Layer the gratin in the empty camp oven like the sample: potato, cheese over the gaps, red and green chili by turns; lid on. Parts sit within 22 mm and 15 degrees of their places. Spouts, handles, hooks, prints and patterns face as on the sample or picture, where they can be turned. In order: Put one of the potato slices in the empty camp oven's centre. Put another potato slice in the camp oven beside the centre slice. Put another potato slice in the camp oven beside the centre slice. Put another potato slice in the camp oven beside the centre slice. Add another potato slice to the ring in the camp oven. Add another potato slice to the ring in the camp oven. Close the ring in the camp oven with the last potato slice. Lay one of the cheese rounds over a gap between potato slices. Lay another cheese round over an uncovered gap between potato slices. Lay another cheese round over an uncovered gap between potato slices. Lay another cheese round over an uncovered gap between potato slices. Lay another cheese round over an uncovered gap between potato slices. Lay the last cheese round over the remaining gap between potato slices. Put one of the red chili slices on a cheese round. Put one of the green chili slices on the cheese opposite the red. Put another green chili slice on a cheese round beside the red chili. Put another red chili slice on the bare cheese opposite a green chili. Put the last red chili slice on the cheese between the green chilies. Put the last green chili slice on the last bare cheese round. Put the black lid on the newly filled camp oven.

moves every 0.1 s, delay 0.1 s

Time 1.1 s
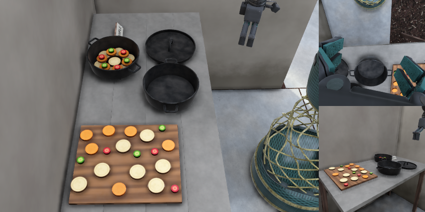C551 R587708506500600500468500405112e661616594

hold
B500500503
B500500512
B500500524
R500500498 B500500535
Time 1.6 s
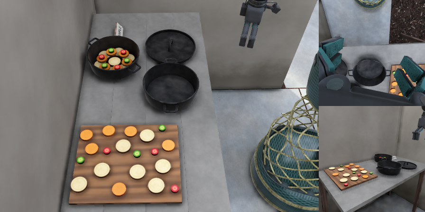C551 R587708501500600500472500404112e658616592

B500500545
R500500499 B500500555
B500500564
B500500570
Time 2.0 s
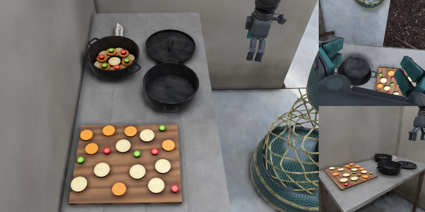C551 R591708476500600500490500400112e646616580

R500500499 B500500574
B500500577
R501500499 B500500578
B500500578
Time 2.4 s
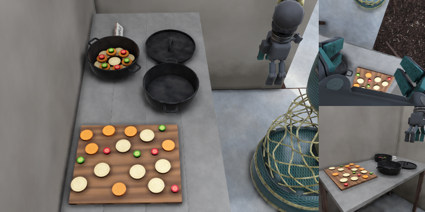C551 R602708447500600500513500401112e631615561

B500500574
B500500569
B500500562
B500500555
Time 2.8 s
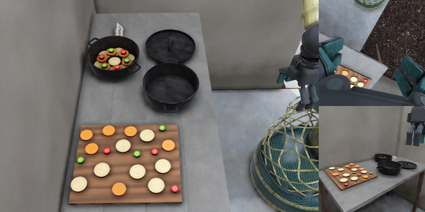C551 R617708424500600500533500406112e623615541

B500500547
R499500501 B500500536
B500500524
B500500512
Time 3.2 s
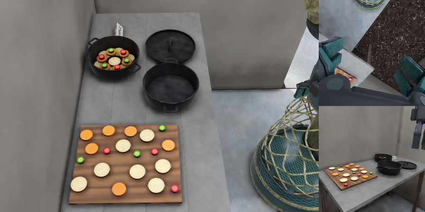C551 R625708415500600500542501409112e619615530

R500499501 B504500503
R500499501 B514500500
B527500499
B539500499
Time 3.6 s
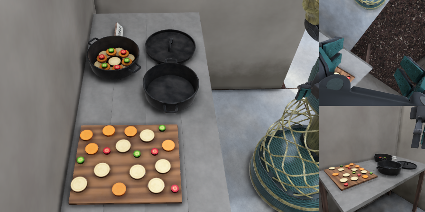C551 R619708411499600500542500409112e614615527

B549500499
B556500499
B561500499
B561500500
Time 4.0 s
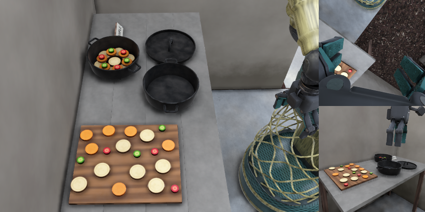C551 R599708402500600500542500409112e593615517

B560500500
B554500499
B546500499
B534500500
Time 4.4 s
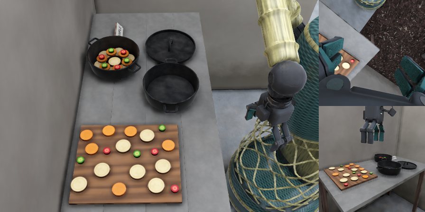C551 R577708392500600500542500409112e571616508

B522500500
hold
hold
R501500501500500500468 B500500500
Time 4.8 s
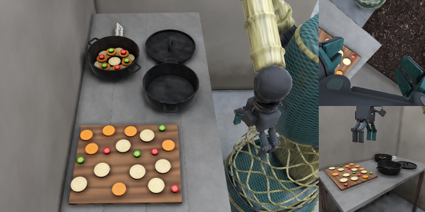C551 R572708390500600500542500409112e566616505

R493508502500498500500
R483518505500496500500
R476527509500492500500
R470533511500489500500e471518505
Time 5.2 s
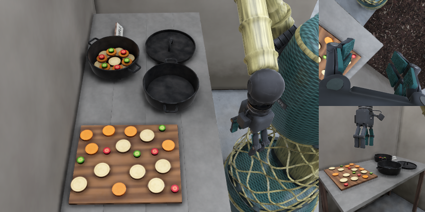C551 R566715392500600500548500412080e561618506

R466539512500488500500e467521506
R464541513500488500500e468522507
R465540513500488500500e470522506
R466539513500488501500e471523506
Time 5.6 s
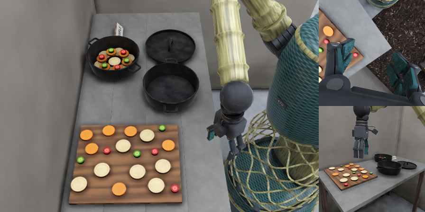C551 R551732398501600500563500422080e547628509

R466539513500488501500e472523506
R465540513500488500500e473524507
R465539513500488500500e474525506
R465539512500488501500e475526507
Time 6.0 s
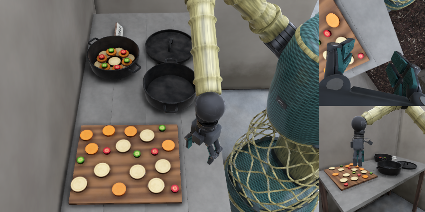C551 R535749403501600500576500436080e534639511

R466538512499489501500e476526507
R467538512500489501500e477526507
R469534512500490501500
R473532510500490500500
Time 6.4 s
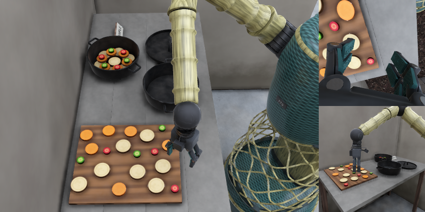C551 R521765408500600500586500449080e524651514

R476527509500491500500
R479524508500493501500
R483520506500495501500e490516504
R486516505500496501500
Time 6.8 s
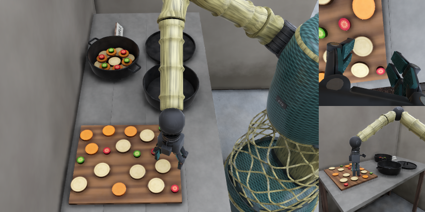C551 R511776411500600500591500459080e519659516

R489513504
R492508503500499500500
R496504501
hold
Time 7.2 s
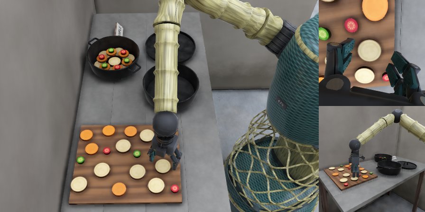C551 R507780413500600500592500462080e517662516

hold
hold
hold
R499506499
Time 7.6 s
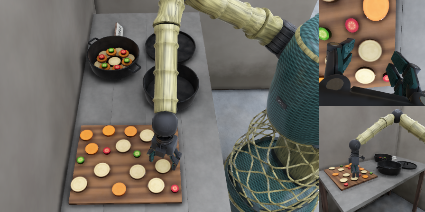C551 R507780413500600500592500461080e517662516

R497513499
R497516499
R498515499
R499512499e496507498
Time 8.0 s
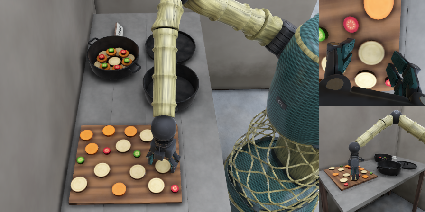C551 R506786412500600500592500461080e515665514

R500509500
hold
R500501500
hold
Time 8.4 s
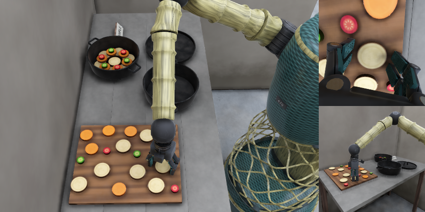C551 R506789412500600500592500461080e514667513

hold
R500500500500500500480
hold
hold
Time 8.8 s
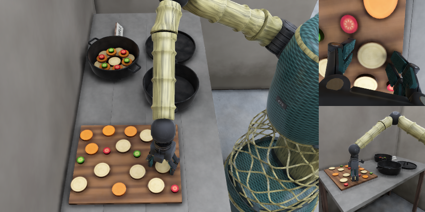C551 R506789412500600500592500461062e514667513

hold
R500498500
R500489500
R501478501
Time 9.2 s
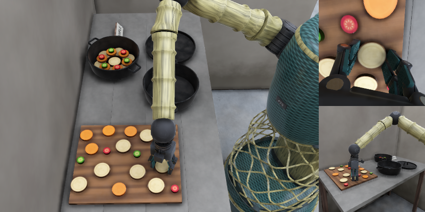C551 R506787412500600500592500461060e515666514

R501473505e505488514
R501475508e504490517
R501486506
R501496501
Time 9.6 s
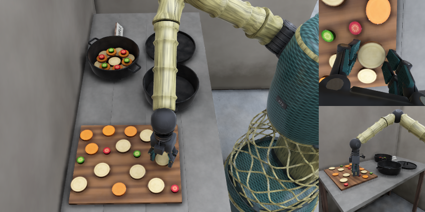C551 R506778415500600500592500461060e517661519

R500499499
hold
hold
hold
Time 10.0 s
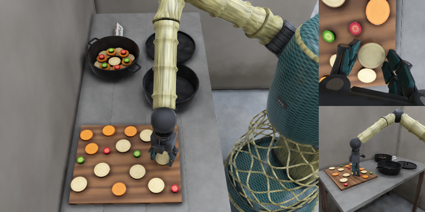C551 R506777415500600500592500461060e517661519

R501496509
R502491521
R504485535499502500500
R505482545e509488547
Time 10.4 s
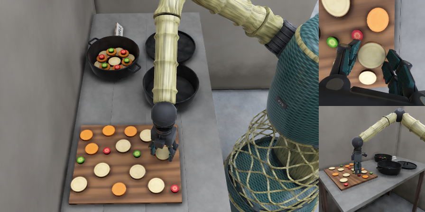C551 R507773426500600499592500460060e519658528

R505481549500502500500e511489552
R505482551501503500500e513491553
R506484551501503500500e515493553
R506486552501503499500e516496554
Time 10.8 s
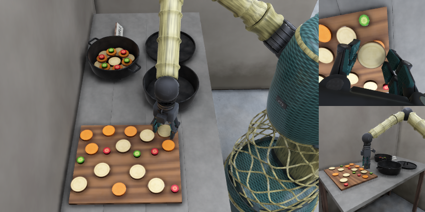C551 R509766448499600499590500457060e524654551

R505491553501503499500e517500554
R505496554e517504554
R506499554501502500500e518508554
R506500553501503500500e520511554
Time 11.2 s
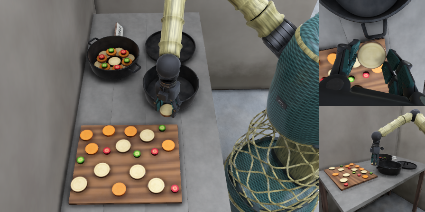C551 R511764468499600499589500454060e532655576

R506500553501503500500e522514554
R505500552501502500500e524517553
R505500548501502499500e523519549
R505501543501502499500e522521544
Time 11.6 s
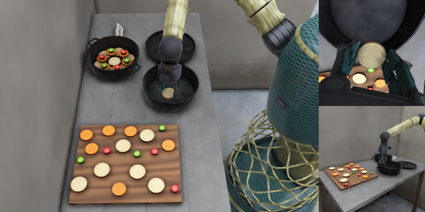C551 R513764491500600499587500451060e542663600

R504501537501502500500e520520538
R503502532e518520532
R503503527501501500500e515519526
R502506522e511517521
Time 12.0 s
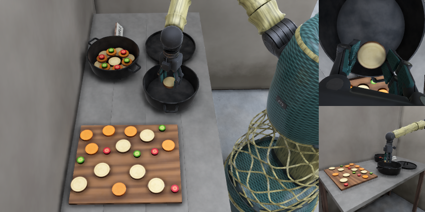C551 R514765505500600499586500449060e550673615

R501507515501501500500e506512513
R501507509e503507506
R501504503e501503502
hold
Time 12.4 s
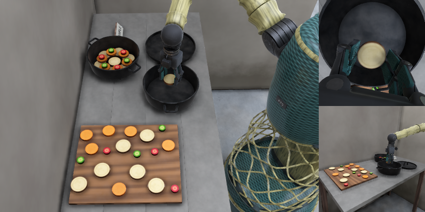C551 R514768510500600499585500448060e552677619

hold
R500509501
R501519501
R501530501e491508496
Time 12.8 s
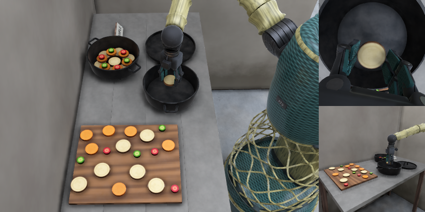C551 R514772510500600500585500448060e551678619

R501535501e489510496
R501532501e490508496
R501523500e492504495
R501515500500501500500e494503496
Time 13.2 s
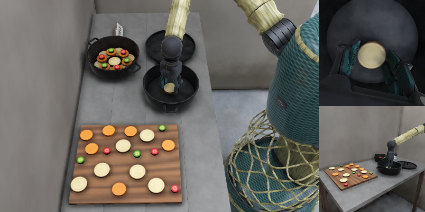C551 R514785510500600500585500448060e546680616

R501510500e496502497
R500505499500500500500e498502499
hold
hold
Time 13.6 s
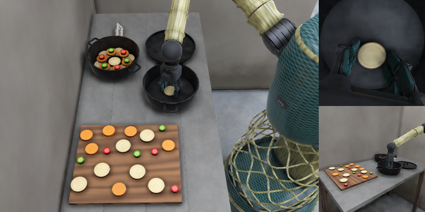C551 R514788510500600500585500448060e545681615

hold
R500500500
R500500500500500500512
hold
hold
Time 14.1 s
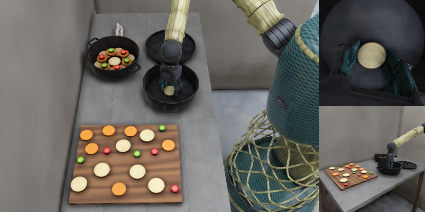C551 R514788510500600500585500448072e545681616

hold
R501498500
R501490500
R500479499
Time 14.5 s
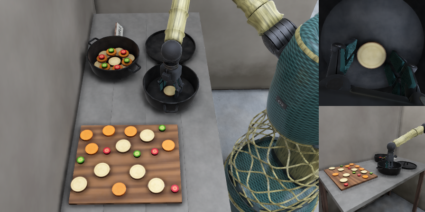C551 R514787510500600500585500448072e546681616

R499465498e511492506
R499455496500501500500e512489504
R494457484500505500500e502476488
R488467470501509500500e488465467
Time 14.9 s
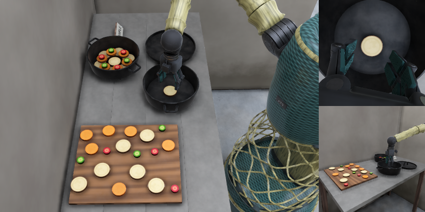C551 R513770508500600499583500445072e549675616

R482481458501512500500e478463453
R481492453500513500500e474468447
R481498453500514500500e474473445
R480500452500514500500e475478445
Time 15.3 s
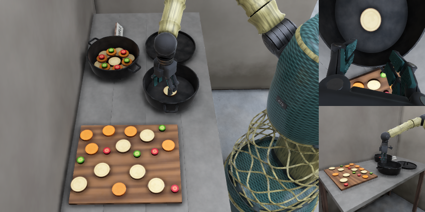C551 R505765486500600501570501428072e539660594

R480500451499514500500e477483446
R480500451499514500500e480486447
R481501453499514501500e482490449
R482504456499513501500e484494452
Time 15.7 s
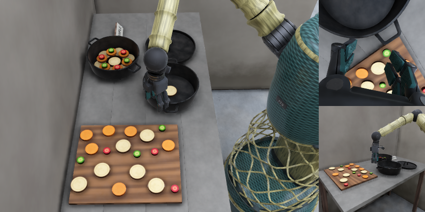C551 R497765465500600501553500415072e530654570

R483511461499512501500e484499457
R486518469500511500500
R489522477499510500500
R492523482499508501500
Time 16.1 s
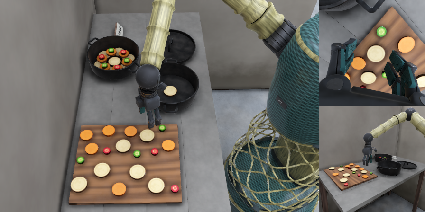C551 R492772453501600501541500409072e524654552

R495521488499506501500
R496518491500505501500e492508486
R497515493
R498511495500501500500
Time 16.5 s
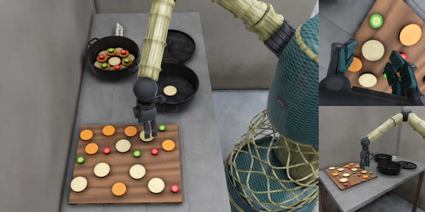C551 R490780448500600501534500406072e520657544

hold
R500501500
hold
hold
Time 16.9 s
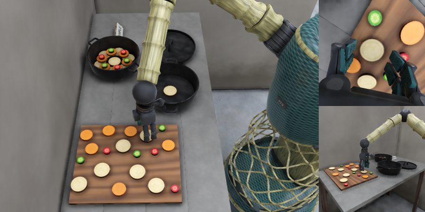C551 R489781448500600500534500406072e520658544

R500506499500501500508
R501512500
R501514500
R500513500
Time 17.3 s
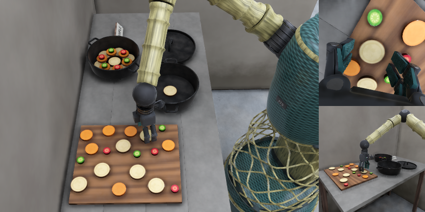C551 R490785448500600500533500406080e519659542

R500510500
R501508500
R501504500
hold
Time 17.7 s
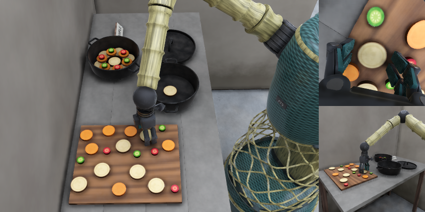C551 R490789448500600500533500406080e518660541

R500500499
hold
R500500500
hold
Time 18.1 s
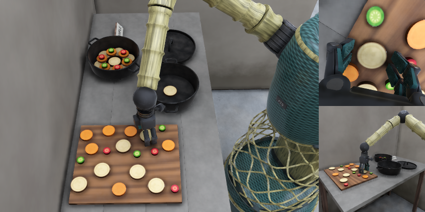C551 R489789448500600500533500406080e518660540

R500499500499500501480
Re499502503
R501500500500500500500
hold
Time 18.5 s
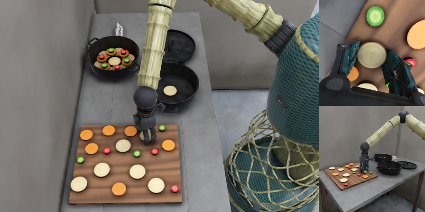C551 R490789448500600500533500406061e518661541

R500494500
R500483500
R501475503
R503474506e509490515
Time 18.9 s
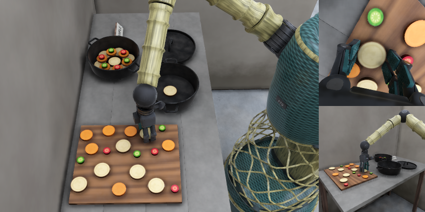C551 R490783449500600500533500406060e520658543

R503480506e507494514
R502491503
hold
hold
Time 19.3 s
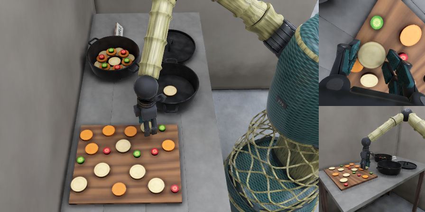C551 R490778450500600500533500406061e522656547

hold
R503490505500499500500
R506480510
R512470520500498500500
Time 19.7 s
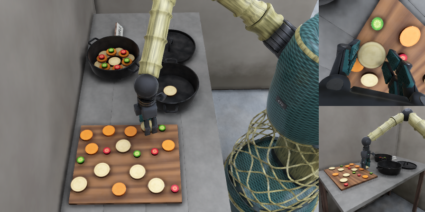C551 R492774452500600500534500406061e524654550

R518468529500497500500e520488540
R523477538500497500500e521493547
R526490544500497499500e521498548
R528497546501497499500e522502549
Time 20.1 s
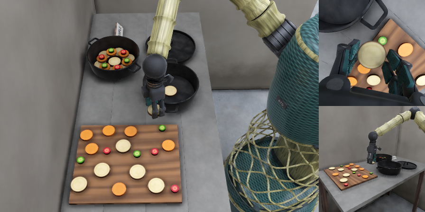C551 R501764468500600499538499407061e533650570

R528499546501497500500e523505550
R529500547501497500500e524508551
R529500547501497499500e526511552
R528500546501497499500e527515552
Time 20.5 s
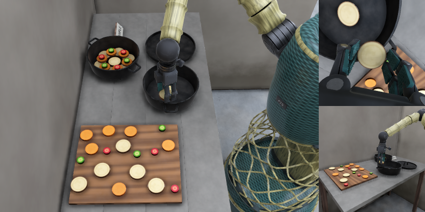C551 R512764489499600499542500409061e543654592

R526500544501497499500e528519551
R525500541501497499500e529521549
R522500536501498500500e527526546
R519501531501498500500e520541545
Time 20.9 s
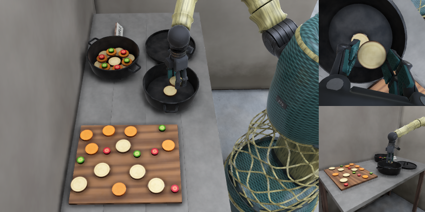C551 R524764508499600499546500411061e556664615

R517502527e515550542
R514505523501499499500e511551535
R511506519e508551529
R508507513501499500500e504544519
